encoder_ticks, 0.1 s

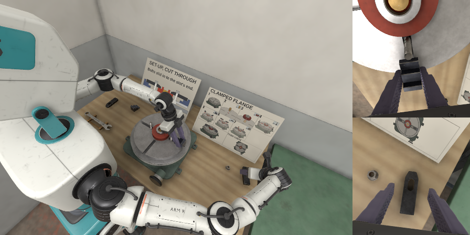R joints 76 64 -84 44 110 -65 -54, 567 -578 55, 36 20 -91, 48 -88 0, 68. L joints 91 -7 -91 72 -86 66 -6, 440 -213 143, 3 -41 -91, 100 9 0, 36. Torso joints 370. Base. Camera 59 -430 862, 53 36 -77, 61 -79 6
2908,2773,1096,2553,3301,1304,1431,68,3086,1967,1016,2869,1070,2795,1977,36,370,0,0,2048

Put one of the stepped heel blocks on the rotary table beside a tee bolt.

2908,2773,1096,2554,3301,1304,1431,68,3082,1968,1014,2868,1068,2792,1974,26,370,0,0,2048
